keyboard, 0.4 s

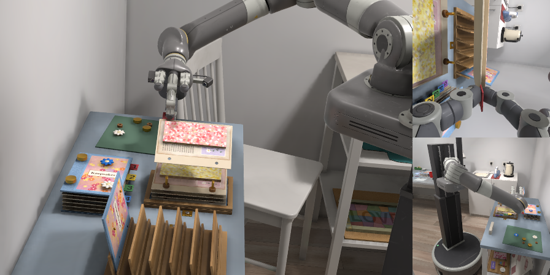R -37 684 1476, 0 32 -95, 1 -95 -32, 0, tips 0 -10 175, 30 95 176, 0 8 177, -30 95 176. Base. Camera 866, 3 45 89, 100 -7 0

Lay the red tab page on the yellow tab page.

> f27 w7 k1 e2 l2
